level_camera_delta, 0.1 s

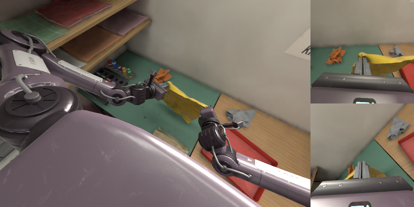R 256 517 273, 34 50 79, 44 66 -61, 2. L 54 518 412, 61 50 61, 71 0 -70, 2. Base. Head 35 59. Camera 834, 0 86 51, 100 0 0

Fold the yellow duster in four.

R500500500500500500502 L500500500500500500501 B500500500
